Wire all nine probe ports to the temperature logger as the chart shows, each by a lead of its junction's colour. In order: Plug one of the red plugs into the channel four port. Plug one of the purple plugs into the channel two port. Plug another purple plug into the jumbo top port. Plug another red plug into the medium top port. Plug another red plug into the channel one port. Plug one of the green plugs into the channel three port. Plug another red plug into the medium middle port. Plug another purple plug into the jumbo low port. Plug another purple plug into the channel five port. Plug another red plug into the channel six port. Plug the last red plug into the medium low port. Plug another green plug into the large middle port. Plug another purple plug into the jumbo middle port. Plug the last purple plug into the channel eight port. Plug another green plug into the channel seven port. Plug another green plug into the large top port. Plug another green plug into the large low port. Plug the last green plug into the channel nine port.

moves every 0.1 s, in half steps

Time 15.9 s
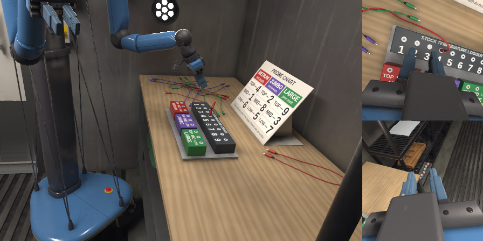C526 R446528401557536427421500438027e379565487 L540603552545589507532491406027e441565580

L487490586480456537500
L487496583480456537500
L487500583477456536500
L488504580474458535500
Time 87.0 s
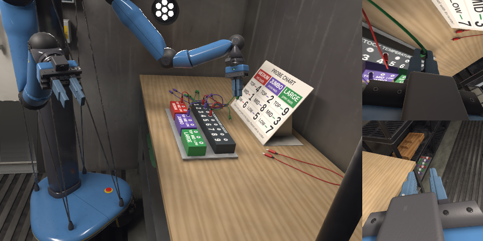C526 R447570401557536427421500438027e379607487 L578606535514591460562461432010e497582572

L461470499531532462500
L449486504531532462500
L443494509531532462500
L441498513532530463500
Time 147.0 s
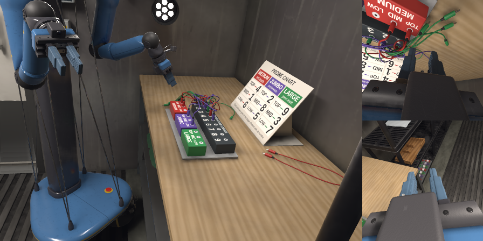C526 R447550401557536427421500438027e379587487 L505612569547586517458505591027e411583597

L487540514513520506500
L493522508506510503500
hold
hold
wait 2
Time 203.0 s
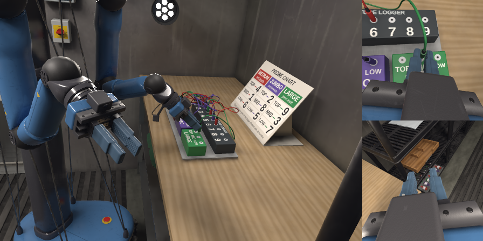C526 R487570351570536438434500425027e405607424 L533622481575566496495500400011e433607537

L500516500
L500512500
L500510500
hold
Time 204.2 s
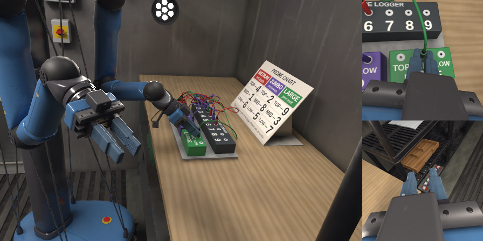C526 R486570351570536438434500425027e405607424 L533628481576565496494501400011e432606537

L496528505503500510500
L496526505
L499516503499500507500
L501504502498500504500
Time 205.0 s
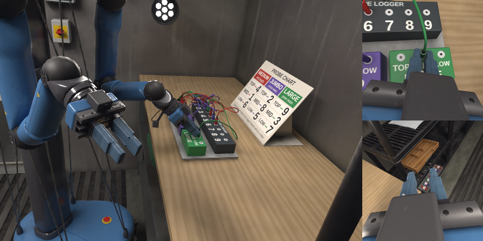C526 R487570352570536438434500425027e405607424 L533628481575566496494500400011e432606538

hold
L498502501500500500516
hold
hold
hold
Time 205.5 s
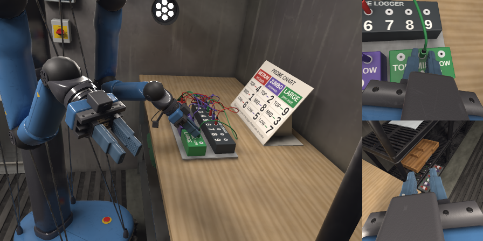C526 R487570351570536438434500425027e405607424 L532629481575566496494500400025e432606538

hold
hold
L498496501
L484484500
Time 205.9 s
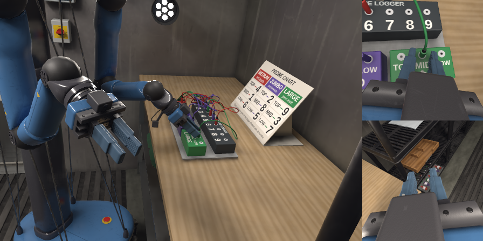C526 R487570351570536438434500425027e405607424 L532628481575566496494500400027e432606538

L470470501
L475454505503500501500
L486440508505502502500
L494426515512506500500
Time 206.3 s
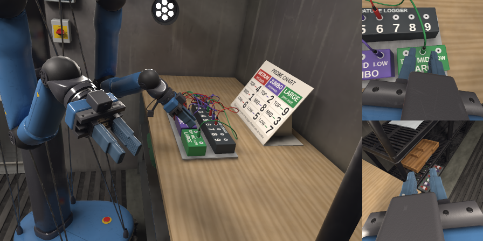C526 R487570352570536438434500425027e405607424 L527618482575566496493502400027e432606539

L500418525522508499500
L504412539531510501500
L507412549536514503500
L519422558541518504500
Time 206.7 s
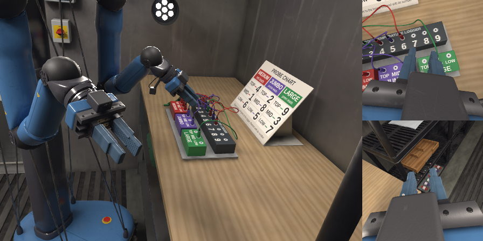C526 R487570351570536438434500425027e405607424 L528600490575566504485522404027e437607533

L532436565547518506500
L540452571551518508500
L544462578550520511500
L541470589548520512500
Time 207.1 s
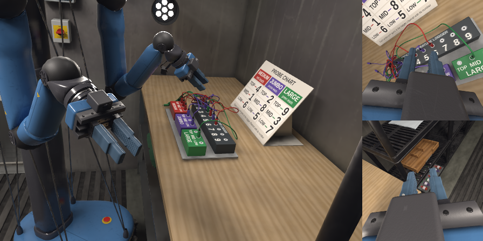C526 R487570351570536438434500425027e405607424 L536588505572567516468553421027e447607525

L537474598549520514500
L529480603548520516500
L520484608548520519500
L510490611547522522500
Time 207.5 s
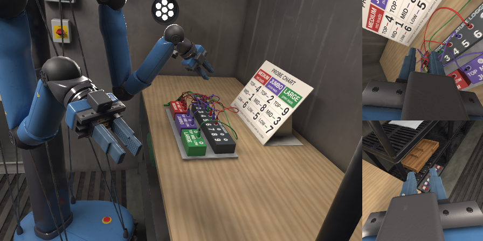C526 R487570351570536438434500425027e405607424 L542583530567568530448572454027e455606525

L504494613545522523500
L493498614546522524500
L485504612545522527500
L478510607545522530500
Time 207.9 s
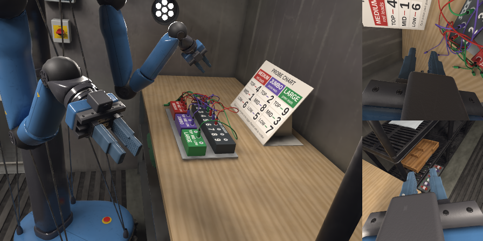C526 R487570351570536438434500425027e405607424 L541584555560568542428569490027e456606528

L476520603542522534500
L483536599541522536500
L494550595540524537500
L502566589537524537500
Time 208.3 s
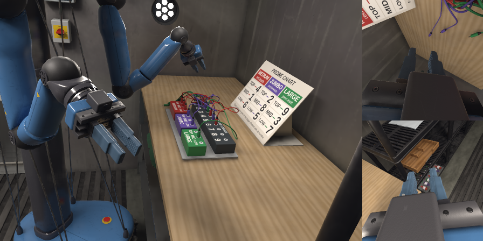C526 R487570351570536438434500425027e405607424 L538590573551569551415549518027e453607531

L505578582532522537500
L508584571529520534500
L508586562525518532500
L506584552520514528500
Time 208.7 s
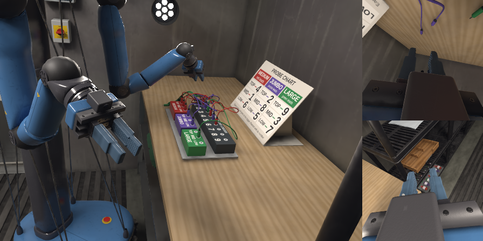C526 R487570352570536438434500425027e405607424 L540608589542569559410520540027e450607531

L505578541516512523500
L506568531511510519500
L506556527508508514500
L506544519507506508500
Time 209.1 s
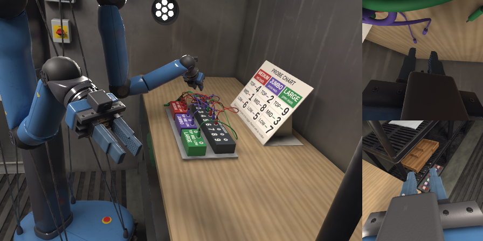C526 R487570351570536438434500425027e405607424 L541623597536570562412503548027e450607532

L505534513505502504500
L501518506
L499504503
hold
L500500500
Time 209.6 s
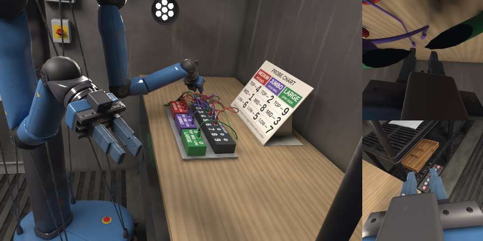C526 R487570351570536438434500425027e405607424 L542628599535569563413500549027e449607532

L503502505500502500500
L516514528503502498500
L528530553507502496500
L531544558507502496500
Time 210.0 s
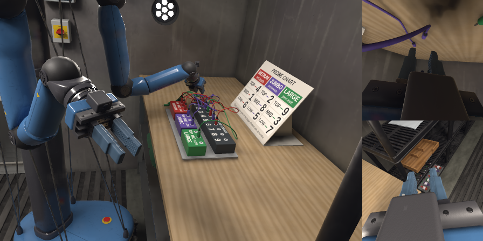C526 R487570351570536438434500425027e405607424 L545631605537567565413500550027e452607533

L526550550505502497500
L517548534503502498500
L512542521
L506530510
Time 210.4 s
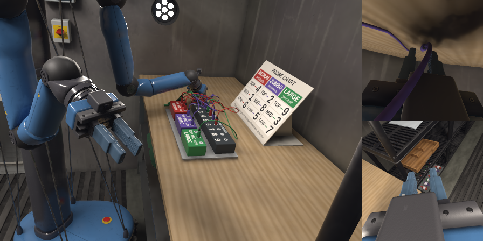C526 R487570352570536438434500425027e405607424 L549642613538565566414500551027e456606536

L502516503
hold
hold
L500500500500500500474
hold
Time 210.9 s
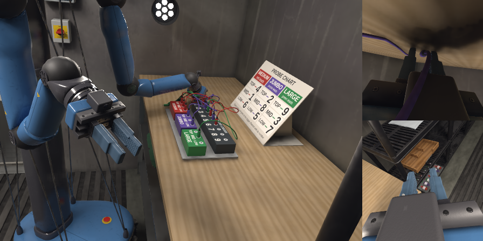C526 R487570351570536438434500425027e405607424 L550644613539565566414500551027e457606537

hold
hold
hold
hold
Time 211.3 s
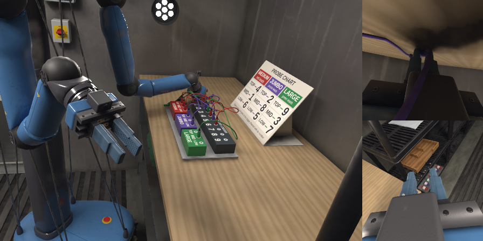C526 R487570351570536438434500425027e405607424 L550644613539565566414500551011e457606537

hold
hold
hold
L498484497
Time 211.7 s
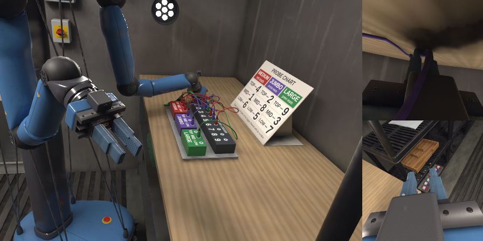C526 R487570351570536438434500425027e405607424 L550643613539565566414500551011e457606537

L496466493499500498500
L496450489496496493500
L496440484491492489500
L494428478486486483500
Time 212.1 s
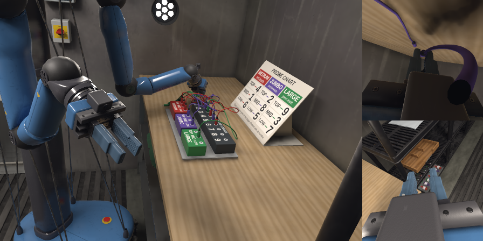C526 R487570352570536438434500425027e405607424 L549632610540565564412508547011e455606536

L490422471481482474500
L488422463476478470500
L485422458472474467500
L483426450469472465500
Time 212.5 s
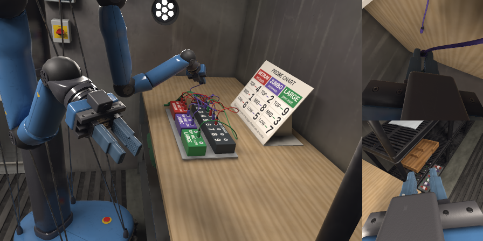C526 R487570352570536438434500425027e405607424 L546616603544567560410532530011e454606534

L482432444465472462500
L482440439461470464500
L480446436460468465500
L479454431459466468500
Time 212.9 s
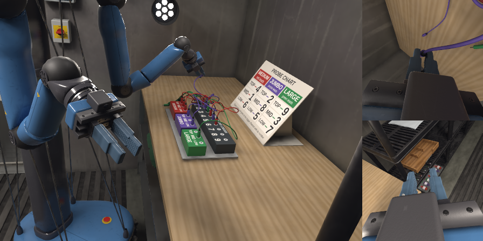C526 R487570351570536438434500425027e405607424 L541601588551570551422562492011e452607533

L479462427457466469500
L478470425457466469500
L479476422455466470500
L482482420455466473500
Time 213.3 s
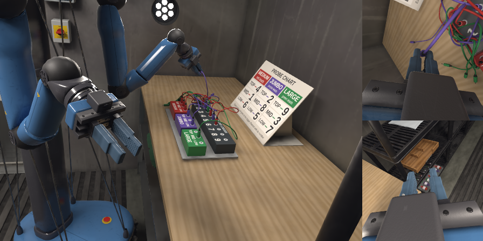C526 R487570351570536438434500425027e405607424 L536595571555573541445569452011e449607531

L487490420454466476500
L495502418453466478500
L503512416452466481500
L505518415454466484500
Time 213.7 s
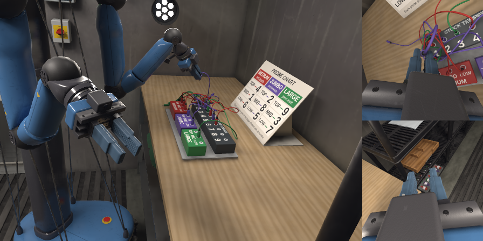C526 R487570351570536438434500425027e405607424 L535596553558576530472553420011e445607529

L501522412455466486500
L493526410458468487500
L486528411459470489500
L479532415460472490500
